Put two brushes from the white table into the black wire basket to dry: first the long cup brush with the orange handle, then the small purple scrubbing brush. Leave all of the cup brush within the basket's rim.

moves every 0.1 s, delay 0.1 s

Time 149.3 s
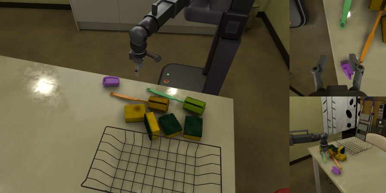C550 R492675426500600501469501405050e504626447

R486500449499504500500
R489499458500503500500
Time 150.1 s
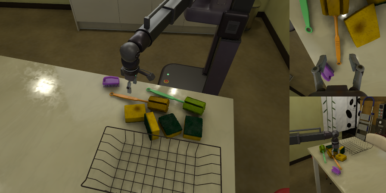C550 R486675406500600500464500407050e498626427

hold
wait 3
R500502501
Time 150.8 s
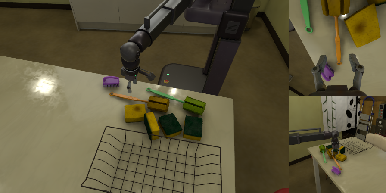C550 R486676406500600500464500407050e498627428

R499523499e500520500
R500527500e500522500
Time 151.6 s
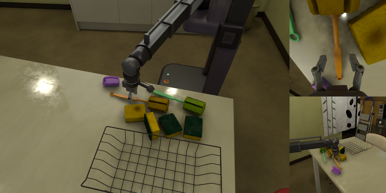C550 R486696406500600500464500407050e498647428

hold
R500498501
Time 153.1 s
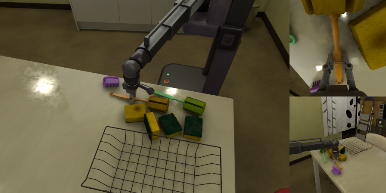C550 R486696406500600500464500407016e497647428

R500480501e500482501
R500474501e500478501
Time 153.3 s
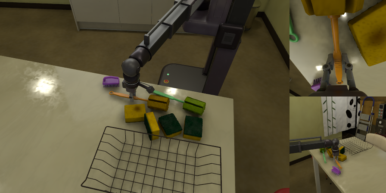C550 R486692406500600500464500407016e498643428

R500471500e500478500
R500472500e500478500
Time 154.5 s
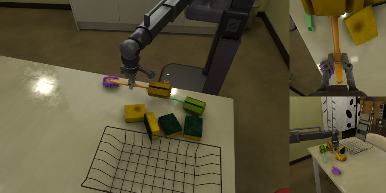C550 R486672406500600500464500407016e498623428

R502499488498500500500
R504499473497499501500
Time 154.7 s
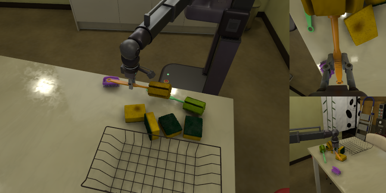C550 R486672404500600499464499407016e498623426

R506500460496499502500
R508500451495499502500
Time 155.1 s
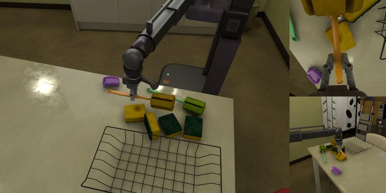C550 R489672383497600492466491406016e501623410

R510498448494498502500
R509498448494498502500
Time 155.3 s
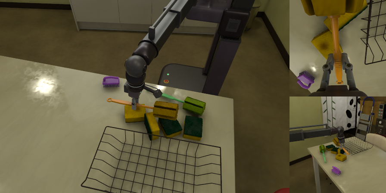C550 R491671372495599487468487406016e503623401

R509499448494498501500
R510498448494499501500
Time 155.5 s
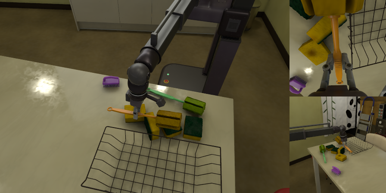C550 R493671360494598483470482406016e505623391

R510497448493499502500
R510497448493498502500
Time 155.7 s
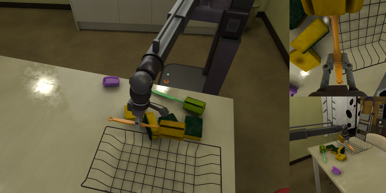C550 R495671348493597478471477407016e507623382

R510497448494498502500
R510497448494498502500
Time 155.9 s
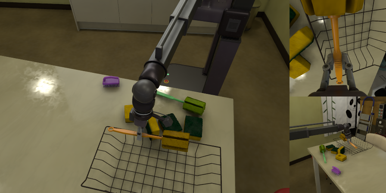C550 R497670336492596474473473408016e509623373

R510497448494498501500
R511496450494498501500
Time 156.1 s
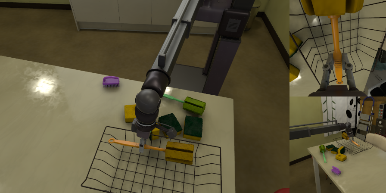C550 R499669325491595470474468409016e511623363

R509497458494499501500
R506497469496499501500
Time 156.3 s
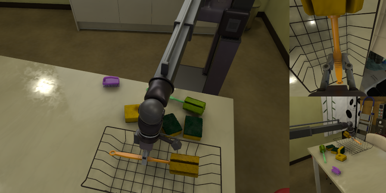C550 R501669315491593466475464410016e512623355

R503498484
R501499496499500500500
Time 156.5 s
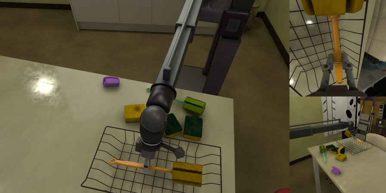C550 R502668310490593464476463410016e513623352

hold
hold
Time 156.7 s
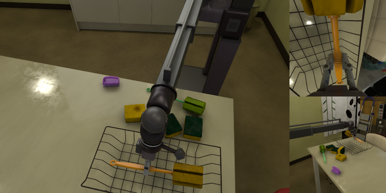C550 R502668311490593464476463410016e513623352

hold
R500505500e500505500
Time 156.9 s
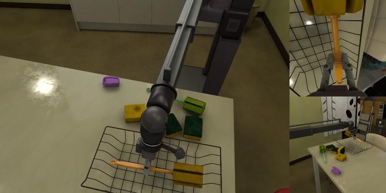C550 R502668310490593464476463410016e513623352

R500512500e500512500
R500519500e500518500
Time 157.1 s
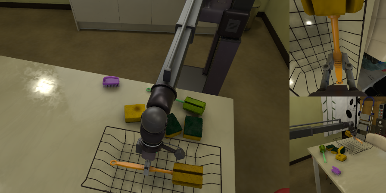C550 R502671311490593464476462411016e513625352

R500525500e499521498
R500528500e499522497
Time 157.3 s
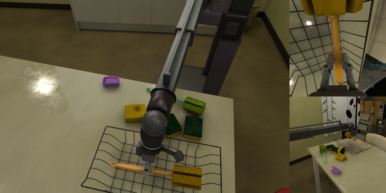C550 R502676311490593464476463410016e513630352

R499528500e499522498
R499527500e500521499
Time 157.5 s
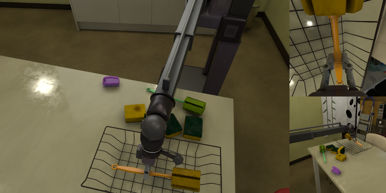C550 R502681310491593465476464410016e513635351

R500526500e500521500
R500526500e500521500
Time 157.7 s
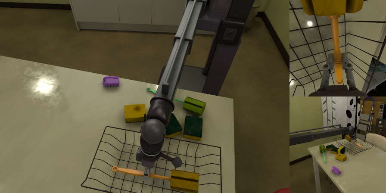C550 R502686310491593465476464410016e513640351

R500523500e500521501
R500517501e501518503
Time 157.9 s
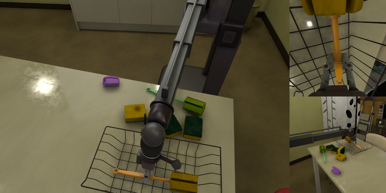C550 R502691310491593464476463410016e513645352

hold
hold
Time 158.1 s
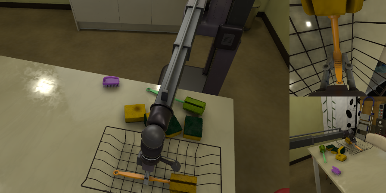C550 R502693311490593464476462411016e513648352

hold
R500500500500500500534
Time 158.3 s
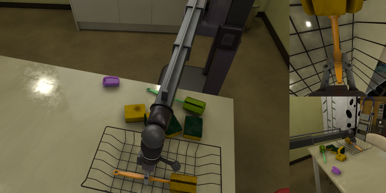C550 R502693311490593464476462411016e513647352

hold
hold
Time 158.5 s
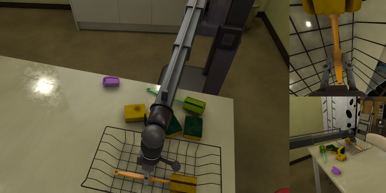C550 R502693311490593464476462410025e513647352

hold
hold
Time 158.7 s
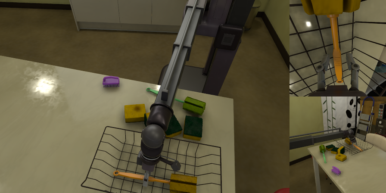C550 R502693311490593464476462410049e513647352

hold
hold
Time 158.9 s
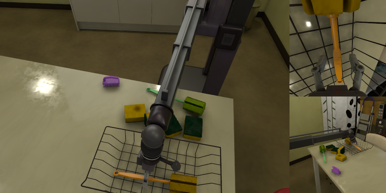C550 R502693311490593464476462410050e513647352

hold
R500499500
R500493500e500494500
R500485500e500486500
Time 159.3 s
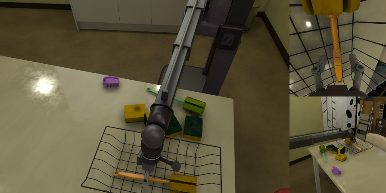C550 R502692311490593464476462411050e513646352

R500478500e500480500
R499473500e500478502
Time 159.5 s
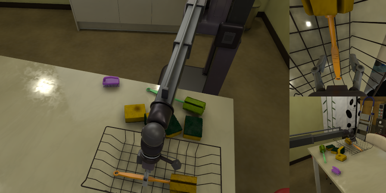C550 R502687311490593464476462411050e513642352

R499471500e500478503
R500472500e500479502
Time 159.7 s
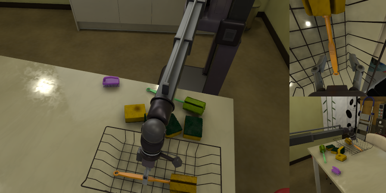C550 R502682311490592462476461411050e513637353

R500473500e500479500
R500474500e500479500
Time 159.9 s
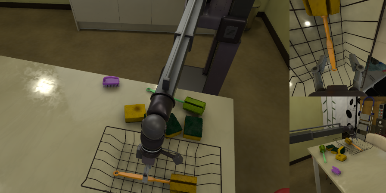C550 R502677310490592462476461411050e513632353

R500478500e500479498
R500486500e500485498
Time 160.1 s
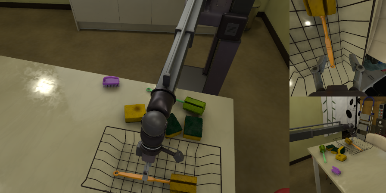C550 R502672311490592463476462411050e513627352

hold
hold
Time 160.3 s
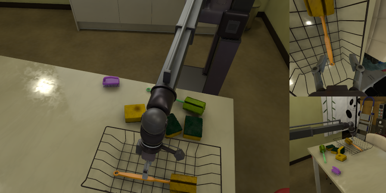C550 R502671310490593464476462411050e513625352

hold
hold
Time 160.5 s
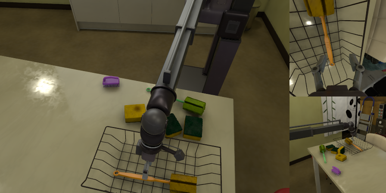C550 R502671310490593464476462411050e513626352

hold
R496501512501499500510
R491501525502498500500
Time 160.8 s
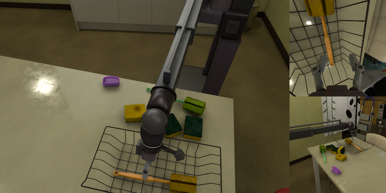C550 R502671311490593464476463410050e513626354

R486501538503497499500
R483502545504497499500
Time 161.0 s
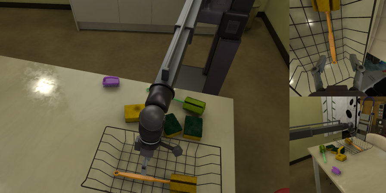C550 R499671318491593465478464409059e510626361

R481503549505497499500
R482502549505496499500
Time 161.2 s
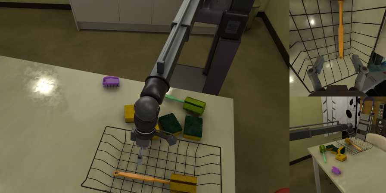C550 R496672328493595468480468408060e506626370

R481502549504496499500
R482502549504497499500
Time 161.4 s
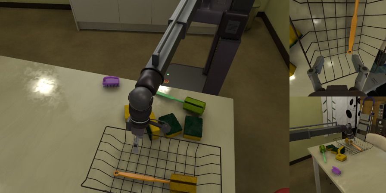C550 R492672340495596471482471406060e502626379

R481502549505497499500
R481502549505496500500
